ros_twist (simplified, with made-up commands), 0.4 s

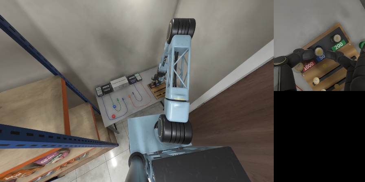R 705 -179 880, 32 -11 -94, -33 -94 0, 26, tips 0 -26 158, 30 121 161, 0 24 160, -30 124 158. Base. Camera 8 193 1827, 52 -7 -85, -14 -99 0

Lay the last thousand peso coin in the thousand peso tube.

twist: {linear: {x: -0.053, y: 0.021, z: 0.048}, angular: {x: 0.04, y: 0.12, z: 0.22}}
gripper: {position: 0.025}
thumb: {thumb_x: 0.000, thumb_y: 0.000, thumb_z: 0.000}
index: {index_x: 0.000, index_y: 0.003, index_z: -0.003}
middle: {middle_x: 0.000, middle_y: 0.000, middle_z: 0.000}
ring: {ring_x: 0.000, ring_y: 0.002, ring_z: -0.003}
cmd_vel: {linear: {x: 0.000, y: 0.000}, angular: {z: 0.000}}
